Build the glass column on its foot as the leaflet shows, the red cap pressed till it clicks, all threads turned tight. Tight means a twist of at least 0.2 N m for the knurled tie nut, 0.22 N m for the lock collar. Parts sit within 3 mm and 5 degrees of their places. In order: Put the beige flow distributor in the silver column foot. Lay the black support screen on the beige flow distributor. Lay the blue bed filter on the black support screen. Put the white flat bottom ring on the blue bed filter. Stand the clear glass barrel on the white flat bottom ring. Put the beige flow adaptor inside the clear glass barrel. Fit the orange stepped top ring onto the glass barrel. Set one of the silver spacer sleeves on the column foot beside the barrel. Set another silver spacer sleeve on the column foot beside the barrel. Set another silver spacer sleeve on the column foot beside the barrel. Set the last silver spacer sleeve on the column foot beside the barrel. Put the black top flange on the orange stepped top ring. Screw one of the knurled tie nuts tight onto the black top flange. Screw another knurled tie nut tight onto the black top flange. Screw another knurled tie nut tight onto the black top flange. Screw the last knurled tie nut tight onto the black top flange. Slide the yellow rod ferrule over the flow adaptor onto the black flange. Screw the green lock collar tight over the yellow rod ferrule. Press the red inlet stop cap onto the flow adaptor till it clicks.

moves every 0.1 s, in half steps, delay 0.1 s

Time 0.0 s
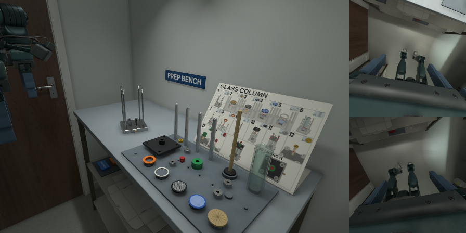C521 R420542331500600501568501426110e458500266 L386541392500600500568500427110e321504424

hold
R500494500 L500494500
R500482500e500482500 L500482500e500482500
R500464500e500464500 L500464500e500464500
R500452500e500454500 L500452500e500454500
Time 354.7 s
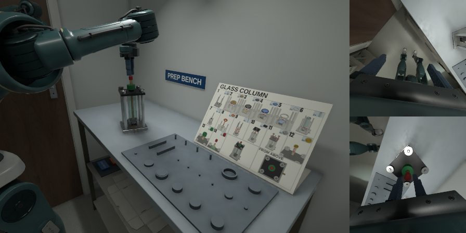C521 R448535475500600501514499599028e477488404 L348524469500600500597500475110e276488461

hold
hold
hold
hold
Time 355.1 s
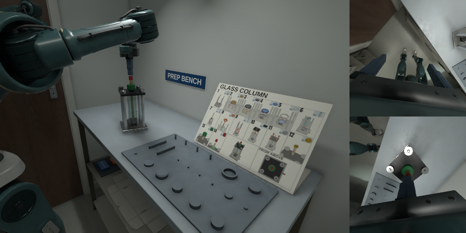C521 R448535475500600501514499599000e477488404 L348524469500600500597500475110e276488461

R500502500
R500508500
R500514500
R500520500
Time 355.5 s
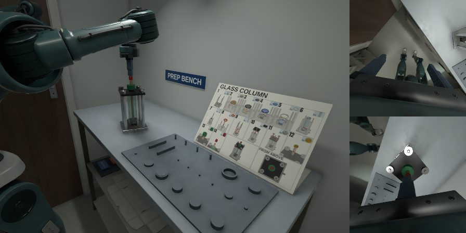C521 R448536475500600501514499599000e477488404 L348524469500600500597500475110e276488461

R500524500
R500532500
R502538500
hold
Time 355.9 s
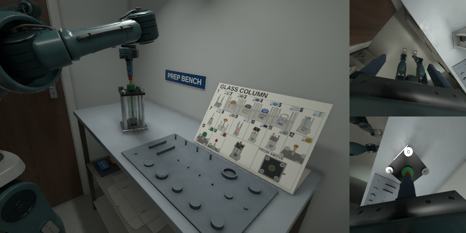C521 R447536475500600502514498599000e477489404 L348524468500600500597500475110e276488461

hold
hold
R504526500
R504512500
R502486500
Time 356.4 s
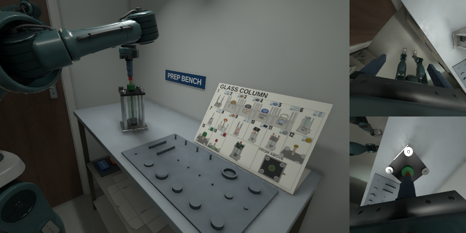C521 R448536474500600502514498599000e477489404 L348524468500600500597500475110e276488461

R498458494
R487444460
R475456423502500500540
R473474403500500500540e532488435
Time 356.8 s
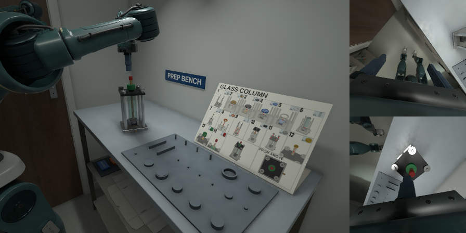C521 R446529469500600501514499599000e477486402 L348524469500600499597500475110e276488461

R473482401500500500540
R473486409498500502540
R475488423498500502540
R484492446498502500535
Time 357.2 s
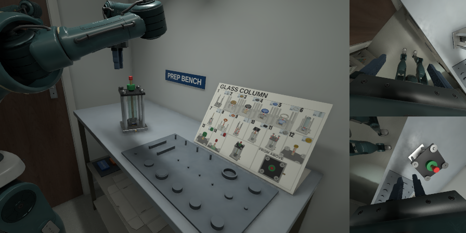C521 R440525450500600501514499599030e484485390 L348524469500600499597500475110e276488461

R491496466
R495498484
hold
hold
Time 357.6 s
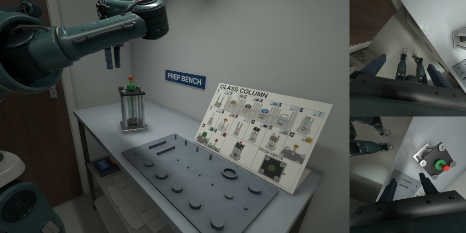C521 R439524443500600501514499599060e485485385 L348524469500600500597500475110e276488461

hold
hold
hold
hold
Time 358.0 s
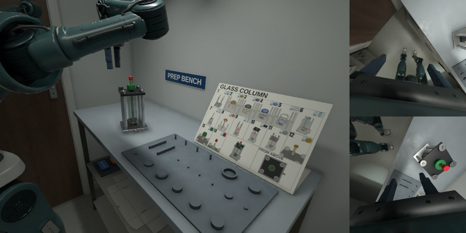C521 R439524443500600501514499599060e485485385 L348524469500600500597500475110e276488461

hold
hold
hold
hold
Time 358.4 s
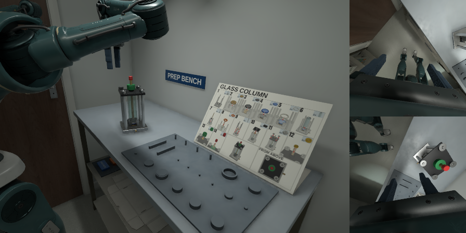C521 R439524443500600501514499599060e485485385 L348524469500600500597500475110e276488461

done
